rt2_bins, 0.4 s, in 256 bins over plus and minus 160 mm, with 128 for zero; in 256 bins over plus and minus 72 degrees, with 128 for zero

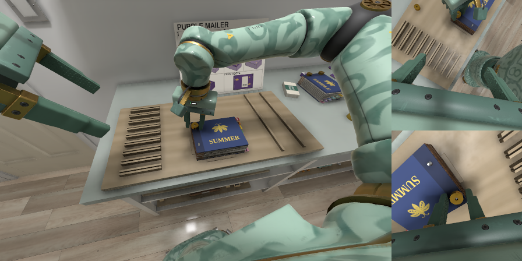R 464 -123 86, 1 3 -100, 54 84 3, 33. L 415 68 267, 8 -46 -88, -99 -17 0, 110. Base. Head -21 51. Camera 202 -27 404, 58 -22 -78, -36 -93 0

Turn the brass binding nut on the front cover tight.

0 128 128 128 126 126 210 180 128 128 128 128 128 128 0 128 128 128 128 128
